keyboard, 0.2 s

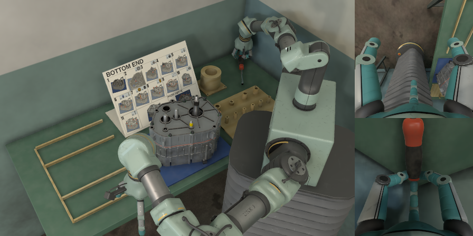R 346 1273 1763, 3 95 31, -82 -16 55, 18, tips 0 -19 147, 15 10 146, -12 7 144. L -95 983 641, 0 100 0, -88 0 47, 142, tips 0 82 146, 71 -41 147, -71 -41 147. Base. Camera 1295, 0 70 71, 100 0 0

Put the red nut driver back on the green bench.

R> z5 thumb 0 -3 0 index 3 1 1 middle -3 2 0
